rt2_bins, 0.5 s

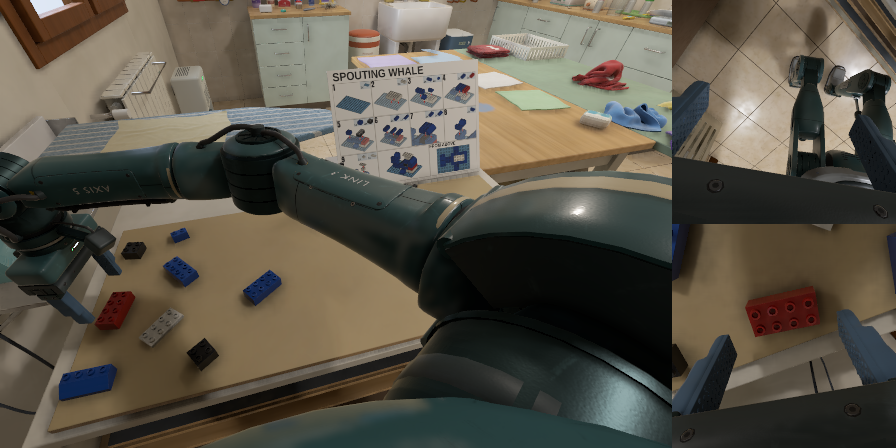R 559 11 899, 1 -1 -100, -74 67 -1, 80. L 301 282 1125, 0 0 -100, 0 -100 0, 110. Base. Head -45 43. Camera 88 -59 1307, 52 -52 -68, -71 -71 0

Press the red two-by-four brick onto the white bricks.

0 130 129 96 129 127 130 89 128 128 128 128 128 128 0 128 128 128 128 128
